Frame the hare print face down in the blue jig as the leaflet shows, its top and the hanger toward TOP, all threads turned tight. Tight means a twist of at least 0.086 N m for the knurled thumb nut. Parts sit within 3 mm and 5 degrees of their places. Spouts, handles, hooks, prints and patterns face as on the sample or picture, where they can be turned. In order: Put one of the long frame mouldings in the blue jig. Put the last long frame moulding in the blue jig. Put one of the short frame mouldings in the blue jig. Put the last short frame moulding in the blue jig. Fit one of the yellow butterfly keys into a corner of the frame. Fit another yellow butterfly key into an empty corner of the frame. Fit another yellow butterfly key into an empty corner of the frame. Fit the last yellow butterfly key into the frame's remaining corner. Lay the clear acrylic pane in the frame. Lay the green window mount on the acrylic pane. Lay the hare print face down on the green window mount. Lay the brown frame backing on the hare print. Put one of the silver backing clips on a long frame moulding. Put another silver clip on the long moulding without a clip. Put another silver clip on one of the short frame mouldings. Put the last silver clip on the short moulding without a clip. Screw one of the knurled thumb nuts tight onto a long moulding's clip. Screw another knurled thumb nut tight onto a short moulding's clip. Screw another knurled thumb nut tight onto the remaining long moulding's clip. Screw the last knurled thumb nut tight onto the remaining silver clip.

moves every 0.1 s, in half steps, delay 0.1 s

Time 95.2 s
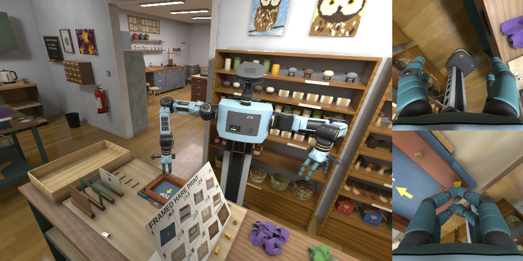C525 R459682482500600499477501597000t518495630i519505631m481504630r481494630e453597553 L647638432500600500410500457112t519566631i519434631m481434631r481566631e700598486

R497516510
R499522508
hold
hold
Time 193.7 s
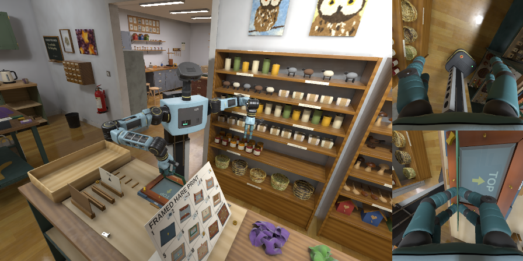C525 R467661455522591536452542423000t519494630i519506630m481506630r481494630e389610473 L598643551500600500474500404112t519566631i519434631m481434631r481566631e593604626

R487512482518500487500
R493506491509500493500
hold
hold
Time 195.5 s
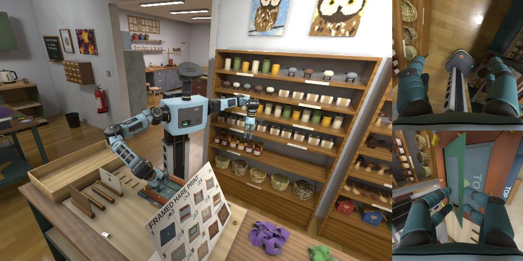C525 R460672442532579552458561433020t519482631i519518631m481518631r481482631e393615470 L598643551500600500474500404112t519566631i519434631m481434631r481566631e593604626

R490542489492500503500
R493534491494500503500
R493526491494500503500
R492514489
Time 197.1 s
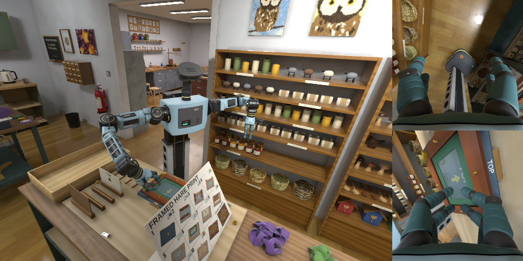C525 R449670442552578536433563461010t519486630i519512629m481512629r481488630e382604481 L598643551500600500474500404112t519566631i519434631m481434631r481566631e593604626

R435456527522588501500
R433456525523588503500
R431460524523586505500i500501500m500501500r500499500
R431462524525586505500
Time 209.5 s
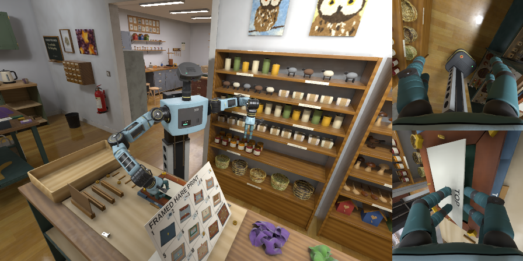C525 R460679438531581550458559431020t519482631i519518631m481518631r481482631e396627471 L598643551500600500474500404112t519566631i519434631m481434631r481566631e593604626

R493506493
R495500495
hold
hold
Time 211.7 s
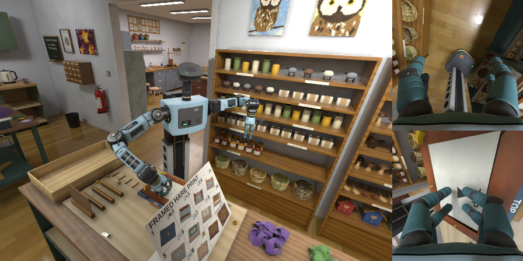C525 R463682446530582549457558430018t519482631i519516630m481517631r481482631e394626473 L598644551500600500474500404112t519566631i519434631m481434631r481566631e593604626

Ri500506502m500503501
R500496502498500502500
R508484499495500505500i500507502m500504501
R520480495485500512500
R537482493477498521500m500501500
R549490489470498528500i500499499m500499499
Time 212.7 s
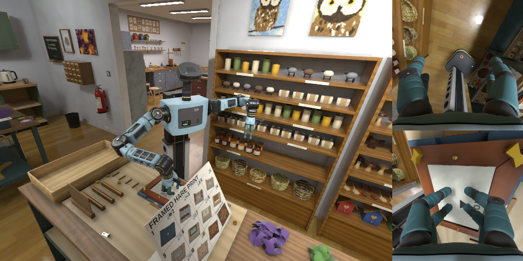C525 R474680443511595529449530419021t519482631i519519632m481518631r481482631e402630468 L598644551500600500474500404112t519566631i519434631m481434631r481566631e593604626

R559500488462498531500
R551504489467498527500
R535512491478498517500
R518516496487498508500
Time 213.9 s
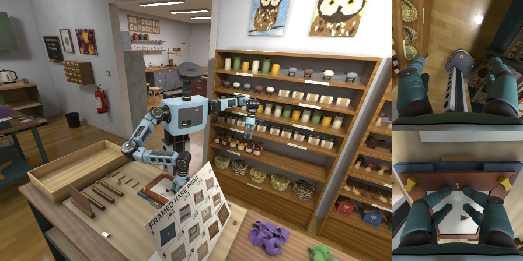C525 R483683440491600505447500415020t519482631i519517631m481518631r481482631e416634463 L598644551500600500474500404112t519566631i519434631m481434631r481566631e593604626

hold
hold
R494484501t500501500r500502499
R488470500t500505498i500491497m500490497r500511496
R461456493t500511496i500482493m500481493r500519492
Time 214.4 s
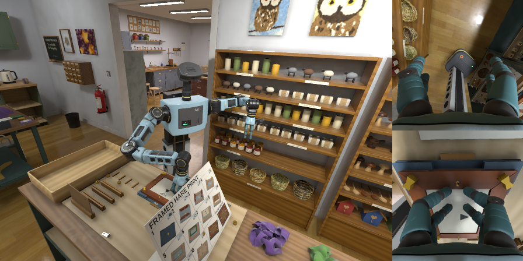C525 R482682441491599505447500415019t519482631i519518631m481518631r481483631e415634464 L598644551500600500474500404112t519566631i519434631m481434631r481566631e593604626

R429454485500500498500t500515494i500477489m500477489r500523489
R400456479t500496502i500505502m500504502r500495502
R417470483t500493504m500509504r500490505
R448484491i500511505
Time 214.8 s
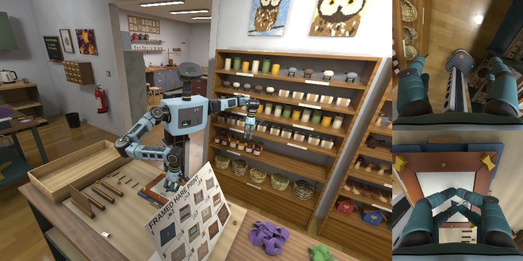C525 R471675438492600505447500415002t519489629i519507627m481508628r481492628e407629465 L598644551500600500474500404112t519566631i519434631m481434631r481566631e593604626

R482494498500500500500m500505502
hold
Rr500499500
hold
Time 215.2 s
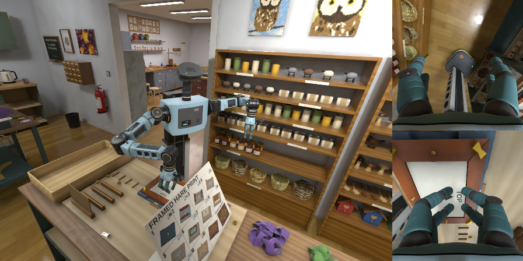C525 R467674437492600505447500415015t519484631i519515631m481515631r481485631e402626466 L598644551500600500474500404112t519566631i519434631m481434631r481566631e593604626

hold
R486496500
R471492494
R444484487500500498500
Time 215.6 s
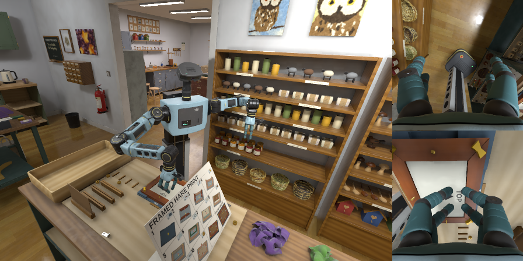C525 R467674437492600505447500415015t519484631i519515631m481515631r481485631e402626467 L598644551500600500474500404112t519566631i519434631m481434631r481566631e593604626

R417476481
R390468477498500498500
R375464475498500498500
R367462474497500496500
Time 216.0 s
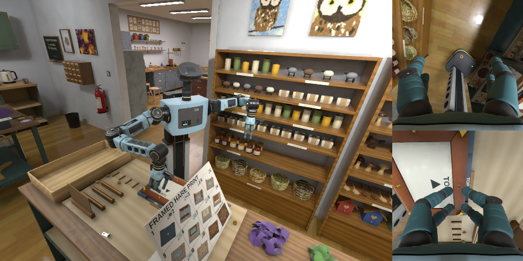C525 R453670434494600504447500415015t519484631i519515631m481515631r481485631e393618471 L598644551500600500474500404112t519566631i519434631m481434631r481566631e593604626

R365462472
R365460472498500498500
R363460472498500498500
R363460472
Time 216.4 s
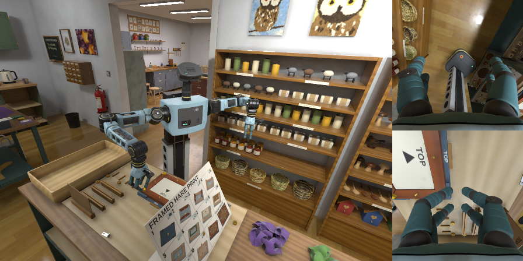C525 R431664429495600503447501415015t519484631i519515631m481515631r481485631e382602481 L598643551500600500474500404112t519566631i519434631m481434631r481566631e593604626

R363462472498498498500
R363464472498498498500
R363464474498500498500
R361466474498500498500e490480532
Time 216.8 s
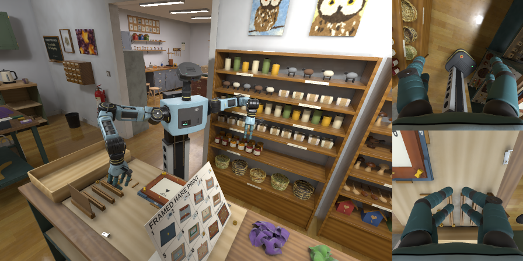C525 R409658424497600502448501415015t519484631i519515631m481515631r481485631e378590490 L598643551500600500474500404112t519566631i519434631m481434631r481566631e593604625

R362466476498500498500e493492519
R362470478498500498500
R362474478498500498500
R366484482
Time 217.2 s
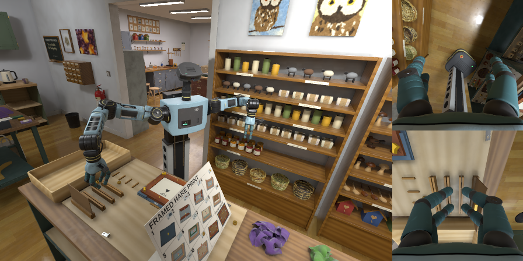C525 R386653420499600501448501415015t519484631i519515631m481515631r481485631e377587494 L598643551500600500474500404112t519566631i519434631m481434631r481566631e593604625

R375494483498500500500
R397504488498500500500
R424510492
R455510496
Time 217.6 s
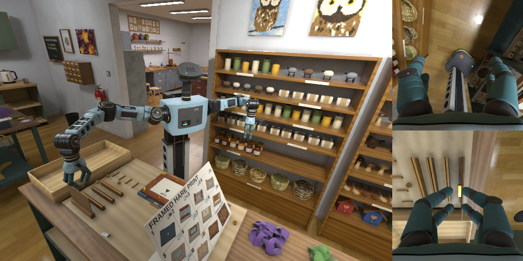C525 R367652417501600500448501415015t519484631i519515631m481515631r481485631e377589493 L598643551500600500474500404112t519566631i519434631m481434631r481566631e593604625

R478506499
hold
hold
hold
hold
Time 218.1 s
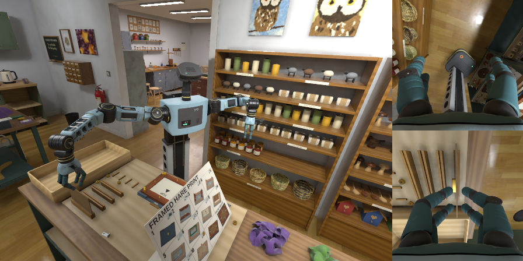C525 R362653416500600500448500415015t519484631i519515631m481515631r481485631e378591491 L598643551500600500474500404112t519566631i519434631m481434631r481566631e593604625

hold
hold
R503498504
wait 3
R500510502
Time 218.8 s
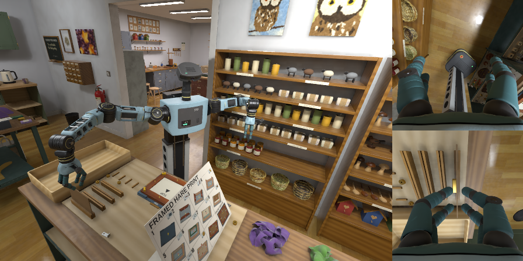C525 R363653417500600500448500415015t519484631i519515631m481515631r481485631e378591491 L598643551500600500474500404112t519566631i519434631m481434631r481566631e593604625

R502524502
R504542501
R504552501
R502550502
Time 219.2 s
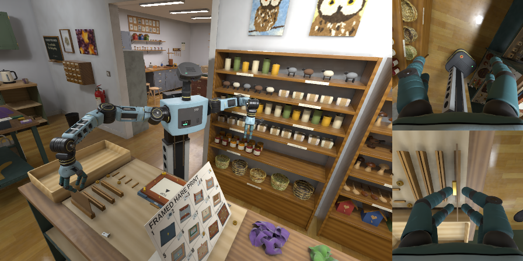C525 R363657416500600500448500415015t519484631i519515631m481515631r481485631e378591491 L598643551500600500474500404112t519566631i519434631m481434631r481566631e593604625

R500540502
hold
R501510504
hold
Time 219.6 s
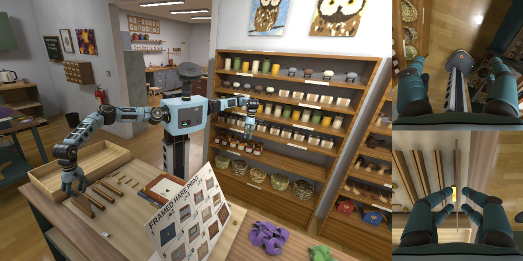C525 R363664416500600500448500415015t519484631i519515631m481515631r481485631e378593490 L598643551500600500474500404112t519566631i519434631m481434631r481566631e593604625

hold
hold
Rt500506500i500496500m500495500r500505500
hold
Rt500506500i500495500m500495500r500505500
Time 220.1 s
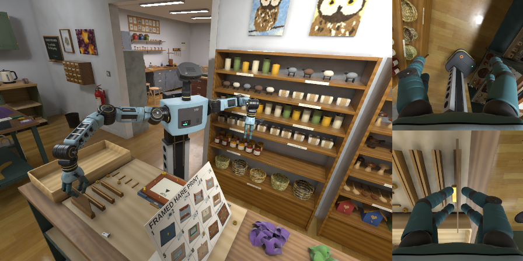C525 R363664417500600500448500415010t519487631i519514631m481513631r481487631e378593490 L598643551500600500474500404112t519566631i519434631m481434631r481566631e593604625

Rt500506500i500495500m500495500r500505500
Rt500506500i500495500m500495500r500505500
Ri500495500m500495500r500505500
Rt500504498i500496498m500495498r500505498
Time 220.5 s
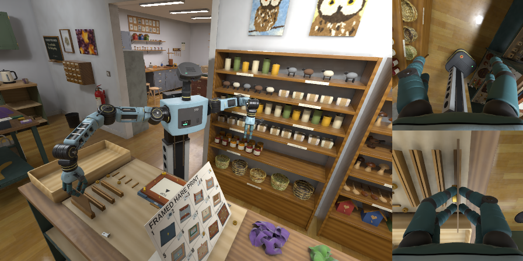C525 R363664417500600500448500415000t519493632i519509632m481509632r481492632e378593490 L598643551500600500474500404112t519566631i519434631m481434631r481566631e593604625

Rt500510494i500486493m500485492r500513493
Rt500516491i500478487m500477486r500522487
Rt500517491i500476486m500475485r500523486
R500494502
R500482502
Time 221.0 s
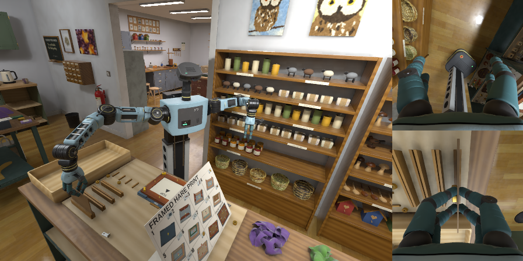C525 R363664416500600500448500415000t519494631i519508630m481507631r481494631e378593490 L598643551500600500474500404112t519566631i519434631m481434631r481566631e593604625

R500464502
R505446503
R513434508
R543436520500498500500
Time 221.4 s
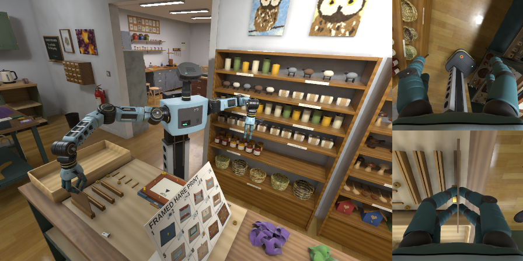C525 R364659416500600500448500415000t519494631i519508630m481507631r481494631e378592491 L598643551500600500474500404112t519566631i519434631m481434631r481566631e593604625

R577448532500496500500
R607460542502494500500e492466542
R621468546502492498500
R626474548504492497500
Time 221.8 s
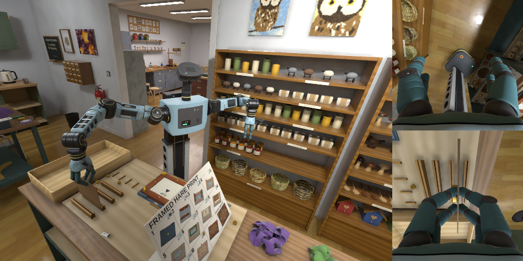C525 R373651420499600500449500414000t519495631i519508631m481507631r481494631e377586496 L598643551500600500474500404112t519566631i519434631m481434631r481566631e593604625

R628480549504492497500
R628482549504492497500
R630486549504492497500
R630488549501492496500
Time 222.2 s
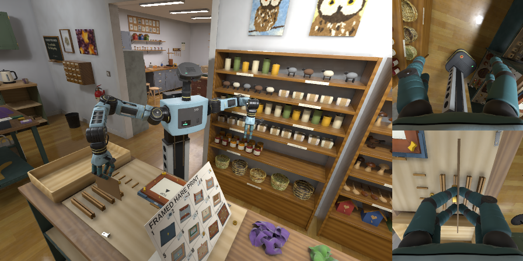C525 R396647428500600501454501411000t519495631i519508631m481507631r481494631e376582500 L598643551500600500474500404112t519566631i519434631m481434631r481566631e593604625

R630490549501492496500
R630492549501490496500
R630494549504490497500
R630496549504490497500
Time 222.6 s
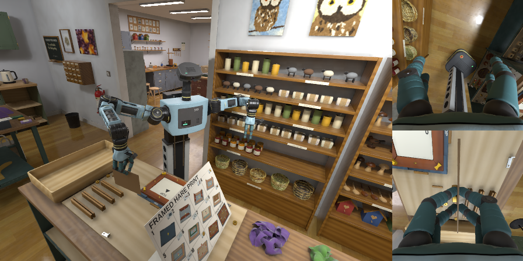C525 R418646436500600502458502409000t519495631i519508631m481507631r481494631e377582500 L598643551500600500474500404112t519566631i519434631m481434631r481566631e593604625

R630498549504492497500
R630500549503492495500
R630502549503492495500
R630504549503492495500
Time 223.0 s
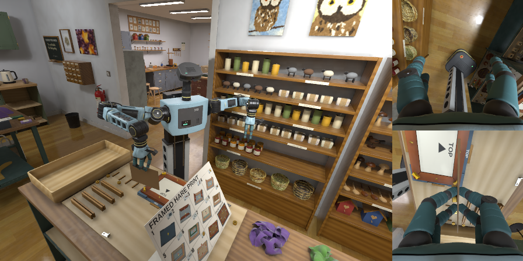C525 R439645443500600504463504407000t519495631i519508631m481507631r481494631e379588491 L598644551500600500474500404112t519566631i519434631m481434631r481566631e593604625

R628506547502492498500e563652397
R619508544502494498500
R608508540502494498500e588610421
R585506535502494498500e575562443
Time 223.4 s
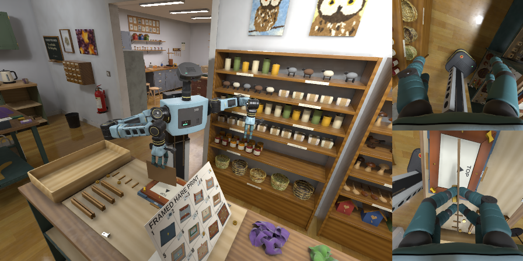C525 R457647450501600505467505406000t519495631i519508631m481507631r481494631e387610475 L598643551500600500474500404112t519566631i519434631m481434631r481566631e593604625

R562504526e551528463
R534502516
R515500508
hold
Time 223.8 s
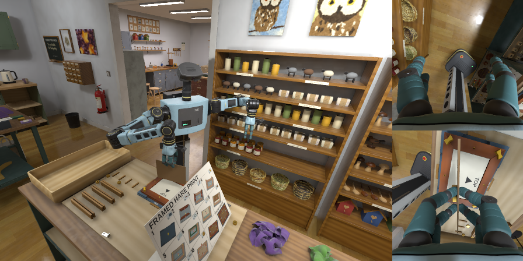C525 R469648454502600506469506405000t519495631i519508631m481507631r481494631e398618467 L598644551500600500474500404112t519566631i519434631m481434631r481566631e593604626

hold
hold
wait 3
R496500501
hold
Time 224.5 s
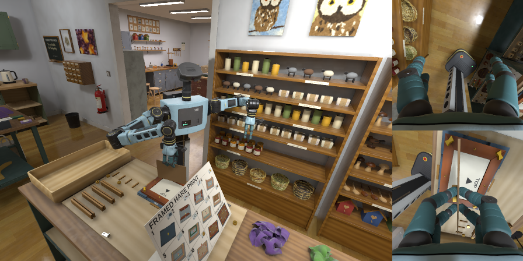C525 R470648455502600506469506405000t519495631i519508631m481507631r481494631e398618467 L598644551500600500474500404112t519566631i519434631m481434631r481566631e593605626

hold
R496498503
hold
hold
hold
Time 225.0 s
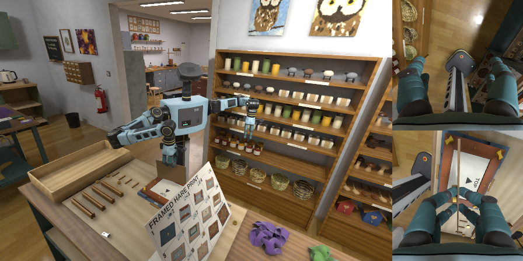C525 R469648454502600506469506405000t519495631i519508631m481507631r481494631e398618467 L598644551500600500474500404112t519566631i519434631m481434631r481566631e593605626

R500512500
R500526500
R500540502500498500500
R500542502t499515492i500476486m500476485r500522487
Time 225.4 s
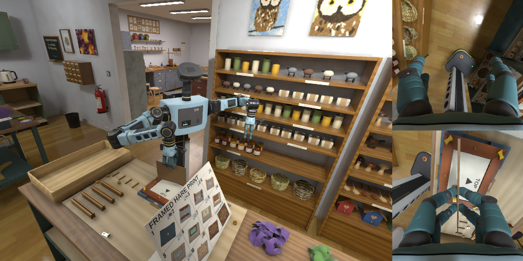C525 R469650454502600506469506405000t519495631i519508631m481507631r481494631e397618467 L598644551500600500474500404112t519566631i519434631m481434631r481566631e593605626

R501536504
R501526504
R501518504498502500500
R501512506498504500500
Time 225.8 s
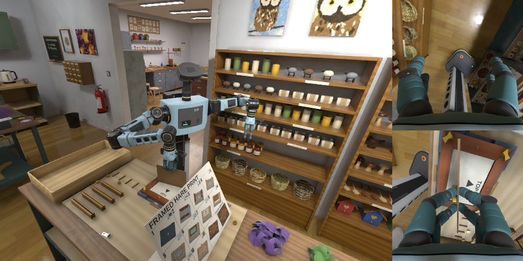C525 R470656455502600506470506405000t518494631i519508631m481507631r481494631e396619468 L598644551500600500474500404112t519566631i519434631m481434631r481566631e593605626

R504506512500510500500
R508502517500518500500
R514498526500528500500
R518498532500534500500
